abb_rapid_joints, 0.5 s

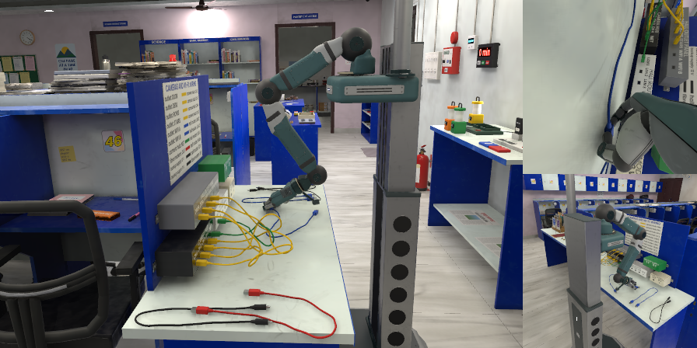R joints 1 111 105 -95 -64, 376 -30 3, 55 -55 -63, 71 70 0, 3, tips 18 33 106, 18 59 108, 6 44 67. Torso joints 929. Base. Camera 259 1573 546, 9 -97 -24, -100 -8 -3
MoveAbsJ [1.2,110.9,104.5,-95.4,-63.9], vmax, fine, tool0;
g_MoveTo 3.3;
Set_thumb [17.6,33.2,106.1];
Set_index [18.4,59.2,107.7];
Set_middle [6.5,43.8,66.7];
Set_torso [928.7];
Set_base [0.0,0.0,0.0];

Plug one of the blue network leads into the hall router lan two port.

MoveAbsJ [1.3,107.0,110.3,-97.3,-63.9], vmax, fine, tool0;
g_MoveTo 0.0;
Set_thumb [19.6,49.2,97.1];
Set_index [21.4,42.2,97.7];
Set_middle [6.5,44.5,63.1];
